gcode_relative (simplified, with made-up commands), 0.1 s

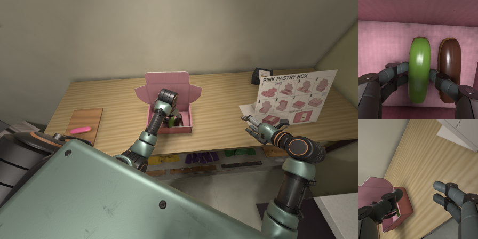R 544 -115 180, 59 54 -59, -7 -70 -71, 49, tips 0 -34 146, 12 32 146, -12 32 146. L 511 260 22, 13 5 -99, 43 -90 1, 31, tips 0 25 146, 12 -22 146, -12 -23 146. Base. Camera 118 30 696, 52 23 -82, 41 -91 0

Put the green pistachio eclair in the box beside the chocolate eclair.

T1 G91 G1 X0.0 Y0.0 Z0.0 A0.0 B0.0 C0.0 S49.9
T2 G91 G1 X1.8 Y-4.2 Z-0.2 A0.0 B0.0 C0.0 S16.2
T2 M100 (thumb) 0.0 2.4 0.7
T2 M100 (index) 0.0 -2.2 1.2
T2 M100 (middle) 0.0 -1.5 0.6
